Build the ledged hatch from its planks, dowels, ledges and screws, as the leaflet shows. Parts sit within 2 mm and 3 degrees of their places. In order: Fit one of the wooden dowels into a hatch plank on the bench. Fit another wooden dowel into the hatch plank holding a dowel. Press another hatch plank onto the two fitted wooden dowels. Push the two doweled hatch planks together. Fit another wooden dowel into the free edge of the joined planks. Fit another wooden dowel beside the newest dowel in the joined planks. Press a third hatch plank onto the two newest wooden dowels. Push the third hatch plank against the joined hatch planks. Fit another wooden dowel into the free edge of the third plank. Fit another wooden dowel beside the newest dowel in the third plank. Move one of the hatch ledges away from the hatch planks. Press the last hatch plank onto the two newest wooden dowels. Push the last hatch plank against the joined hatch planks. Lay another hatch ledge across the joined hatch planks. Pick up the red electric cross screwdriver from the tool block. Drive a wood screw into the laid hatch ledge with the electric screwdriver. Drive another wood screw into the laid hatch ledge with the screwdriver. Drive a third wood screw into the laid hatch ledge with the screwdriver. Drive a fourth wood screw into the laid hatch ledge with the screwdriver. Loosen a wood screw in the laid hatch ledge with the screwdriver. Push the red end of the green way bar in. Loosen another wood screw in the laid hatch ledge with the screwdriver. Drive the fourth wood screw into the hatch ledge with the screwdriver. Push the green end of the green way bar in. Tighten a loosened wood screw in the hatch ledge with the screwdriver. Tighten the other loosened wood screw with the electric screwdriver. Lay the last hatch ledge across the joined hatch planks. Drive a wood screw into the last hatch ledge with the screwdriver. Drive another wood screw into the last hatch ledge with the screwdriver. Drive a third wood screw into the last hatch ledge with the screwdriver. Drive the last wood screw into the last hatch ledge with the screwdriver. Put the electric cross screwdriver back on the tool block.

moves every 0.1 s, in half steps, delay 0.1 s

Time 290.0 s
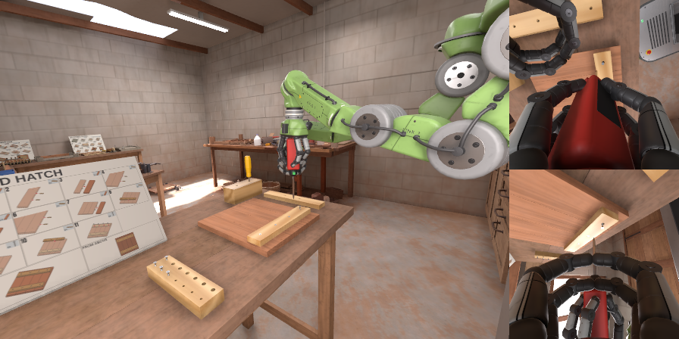C511 R533547464489564424599500486000t518492630i518505630m482506629r482493630e600506462 L530533446496600503559505419018t521516644i518482645m482484645r482518645e571502384

L498494488500530500500
L498494488500534500500
L497496487500538500500
L495496488500540500500
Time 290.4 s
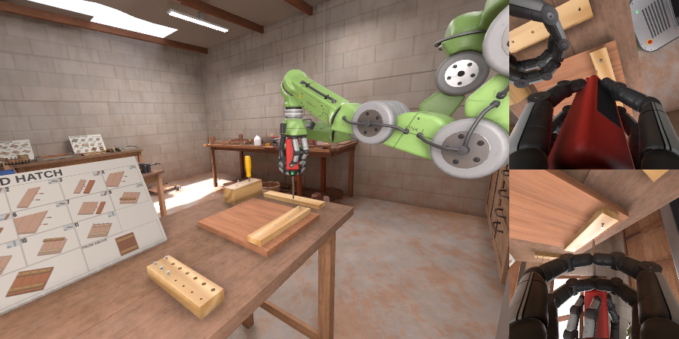C511 R533547464489564424599500486000t518492630i518505630m482506629r482493630e600506462 L530533444497600504539505408018t521516644i518482645m482484645r482518645e571500382

L495496488500540500500
Rm500497499 L498496488500538500500
L498494488500538500500
L497494487500538500500
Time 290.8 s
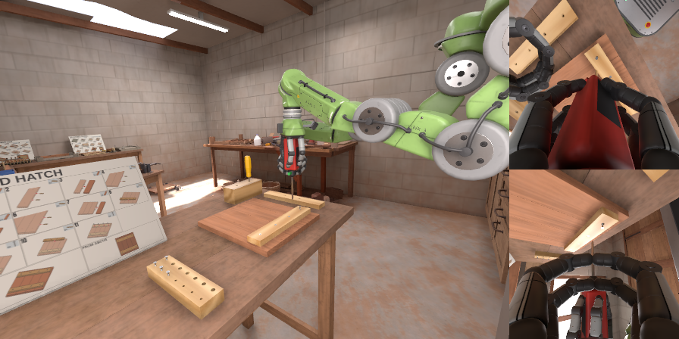C511 R533547464489564424599500486000t518492630i518505630m482506629r482493630e600506462 L529533443498600505515505401018t521516644i518482645m482484645r482518645e571499380

L495494488500538500500
L495496488500538500500
L498496488500540500500
Rm500498499 L497496487500540500500
